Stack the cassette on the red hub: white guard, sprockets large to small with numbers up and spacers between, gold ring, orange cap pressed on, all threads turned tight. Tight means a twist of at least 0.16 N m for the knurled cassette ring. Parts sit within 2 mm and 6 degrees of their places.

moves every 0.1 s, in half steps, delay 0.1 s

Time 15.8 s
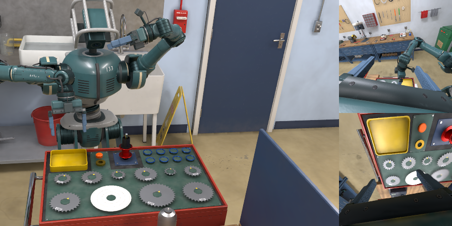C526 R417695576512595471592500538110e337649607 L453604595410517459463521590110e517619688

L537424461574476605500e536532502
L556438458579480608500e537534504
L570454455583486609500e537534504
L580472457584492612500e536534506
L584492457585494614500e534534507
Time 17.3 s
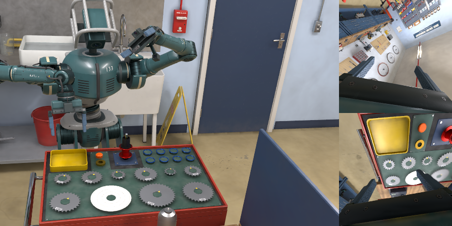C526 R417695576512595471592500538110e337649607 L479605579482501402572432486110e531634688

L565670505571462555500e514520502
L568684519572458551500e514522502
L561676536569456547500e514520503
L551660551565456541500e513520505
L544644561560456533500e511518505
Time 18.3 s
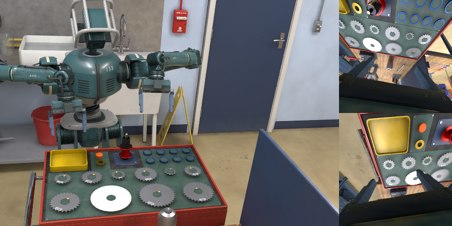C526 R417695576512595471592500538110e337649607 L502678602510587452597502524110e538644690

L512544546526480506500
L507530535520486504500
L505520524513490501500
L502510512506494500500
L500504504
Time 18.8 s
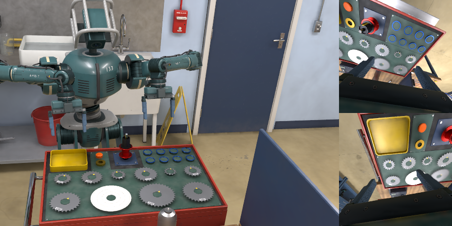C526 R417695576512595471592500538110e337649607 L505687612512595471593500538110e538645691

L500500500502500501500
hold
hold
R506494490500502500460 L496500483498500499460
R514488476500502500460 L491500464496502498460
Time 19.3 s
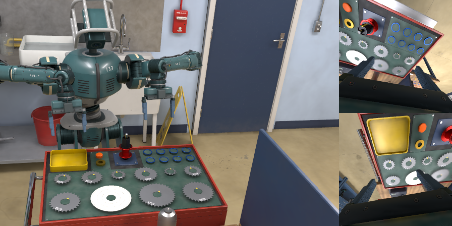C526 R417695576512595471592500538110e338649607 L505687612512595472592500538109e538645689

R527490455500502500460 L483500435494502498460
R537492435498502499460 L479498414491502496460
R546496419498502499460 L474500399489502495460e454494432
R550496413498502499460 L473498392488502497460e445494428
R555500408498502499460 L470498387488504497460
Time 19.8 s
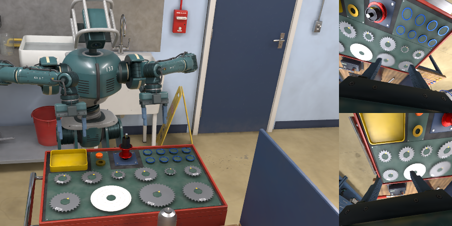C526 R426692561512595471593500536068e352649603 L500687592514593465593500537064e528644673

R553504407496504498460 L470498387489504495460
R552514409496504500460e594514491 L470500388489502495460
R551526411496502500460e601520496 L470502387487502495460
R545548421496502498464 L471514389486502497467
R537570435 L474532394488502497500
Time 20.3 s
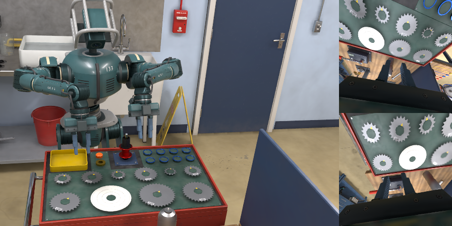C526 R439696537511594469594500534023e377654600 L492688562516589457594500534019e507649654

R526588452 L476556406489502495500
R516598470 L482580426491502496500
R508594486498502499500 L489596452493502497500
R502582494 L496606473e481554484
R501560498 L499604487
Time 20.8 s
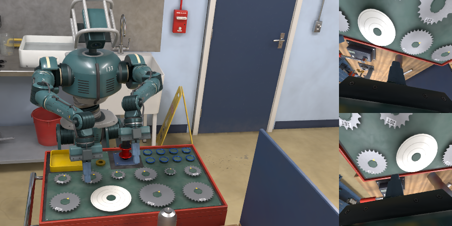C526 R444719528511594468594500533000e386668600 L487707543517585450594500533000e492664644

R500538500 L500592496
R500518500 L498570499
L502544501
L500522500
hold
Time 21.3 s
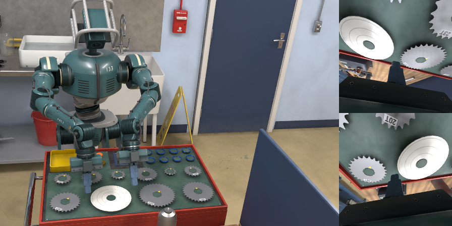C526 R444726528511594468594500533000e385671599 L488725542518585450594500533000e492672643

R500500500
hold
R500502500 L500500500
R501506498 L500504500
R499512497 L502512501
R500518496 L503520499
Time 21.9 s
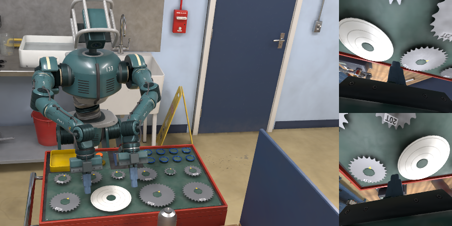C526 R444727528511594468595500533000e386671600 L488727542518585450594500533000e492673643

R498524495 L503526497
R498528495 L502528496
R498528495 L503526497
R500522496e508506501 L501522498
R501516498 L500516500
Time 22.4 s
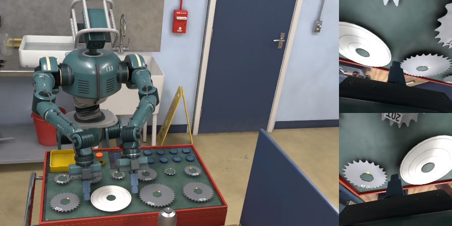C526 R444734527511594468594500533000e387675600 L488733542518585450594500533000e490677643

R500512500 L500512500
R500512500 L500512500
hold
hold
hold
